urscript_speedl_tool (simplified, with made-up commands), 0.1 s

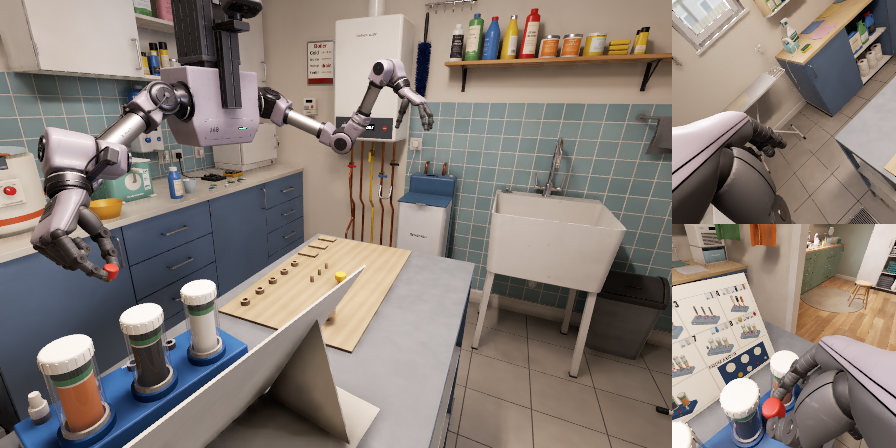R -371 254 498, 50 86 1, -13 8 -99, 6, tips 15 32 124, 22 63 126, 5 45 63, -12 43 55, -28 40 51. L 280 73 1310, 0 100 0, -80 0 60, 96, tips 15 12 123, 26 -105 124, 5 -106 125, -16 -106 122, -40 -102 103. Base. Camera 496, 0 33 94, 100 -1 0

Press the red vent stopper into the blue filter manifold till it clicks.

right: speedl(in_tool([-0.019, 0.049, -0.017, -0.28, 0.49, 0.49]), a=5)
right: rq_move(255)
right: set_thumb([0.000, 0.000, 0.000])
right: set_index([0.000, 0.000, 0.000])
right: set_middle([0.000, 0.000, 0.000])
right: set_ring([0.000, 0.000, 0.000])
right: set_little([0.000, 0.000, 0.000])
left: speedl(in_tool([0.000, 0.000, 0.000, 0.00, 0.00, 0.00]), a=5)
left: rq_move(0)
left: set_thumb([0.000, 0.000, 0.000])
left: set_index([0.000, 0.000, 0.000])
left: set_middle([0.000, 0.000, 0.000])
left: set_ring([0.000, 0.000, 0.000])
left: set_little([0.000, 0.000, 0.000])
set_base([0.000, 0.000, 0.00])
